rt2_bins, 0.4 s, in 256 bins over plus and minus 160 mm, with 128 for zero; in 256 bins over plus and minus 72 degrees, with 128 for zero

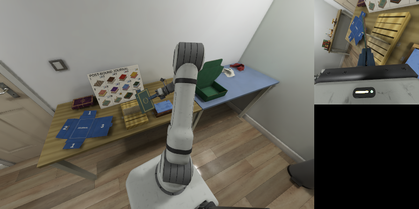R 540 -100 210, 30 82 -49, 43 -58 -69, 2. Base. Camera -4 113 758, 61 -31 -73, -45 -89 0

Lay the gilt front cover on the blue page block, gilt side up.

0 122 99 105 166 141 86 249 128 128 128
